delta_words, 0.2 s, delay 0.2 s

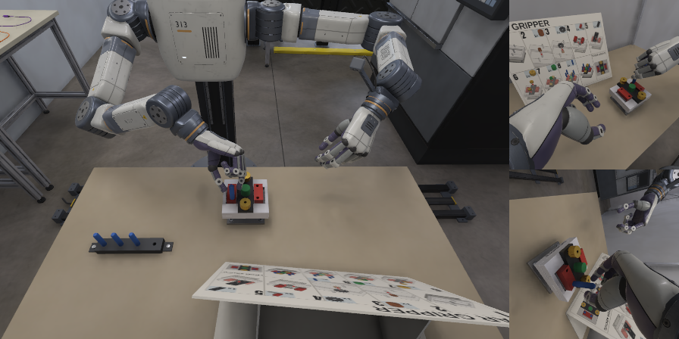R -50 481 383, 14 79 -59, 98 -3 19, 11, tips 15 29 124, 15 65 126, 6 43 74, -10 40 66, -22 39 59. L 173 441 455, -56 82 14, 23 0 97, 32, tips 15 -23 124, 24 -71 125, 6 -71 125, -10 -40 66, -21 -39 59. Camera 607, 1 74 67, 100 -1 0

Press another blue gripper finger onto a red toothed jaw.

R left 55 up 29 near 23 cw 6 tipleft 1 open 4t500497500i500503500m500500500r500500500l500500500 L right 0 close 1t500500500i500499500m500500500l500500500
